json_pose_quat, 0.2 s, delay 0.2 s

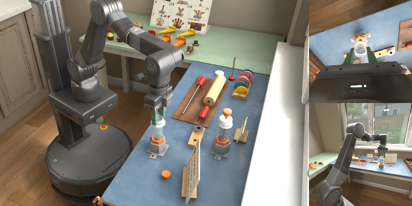R 659 -139 156, 0 0 -100, -8 100 0, 37. Camera 1196 -822 852, -51 63 -58, 78 63 0
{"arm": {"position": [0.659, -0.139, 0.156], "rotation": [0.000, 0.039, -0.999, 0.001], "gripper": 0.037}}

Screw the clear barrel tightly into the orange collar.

{"arm": {"rotation": [0.001, 0.038, -0.999, 0.001], "gripper": 0.052}}
